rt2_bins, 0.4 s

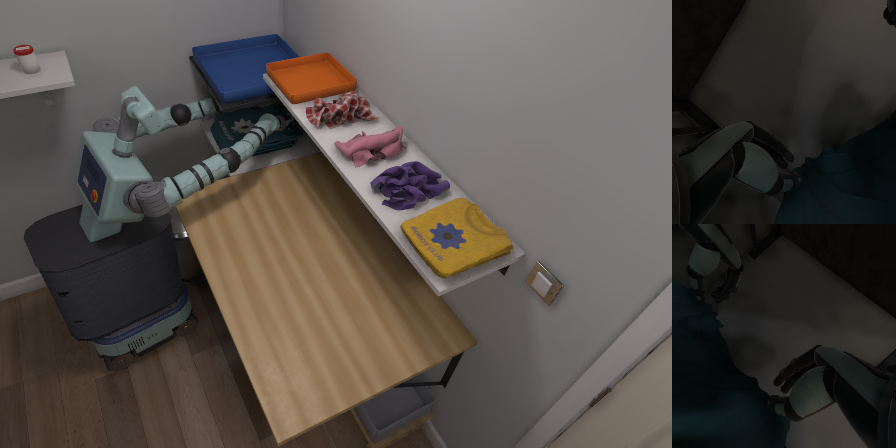R 891 -28 85, 51 10 -85, 83 17 52, 13, tips 13 27 104, 18 52 106, 3 53 105. L 926 158 86, 53 0 -85, -85 0 -53, 14, tips 12 -26 105, 18 -52 106, 4 -53 105. Base. Camera -131 -1524 1330, 46 52 -72, 79 -61 7

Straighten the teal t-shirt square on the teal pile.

0 109 131 144 128 129 130 210 128 127 129 128 128 128 128 128 128 107 133 145 128 128 128 210 129 128 128 128 128 128 128 128 128 128 128 128
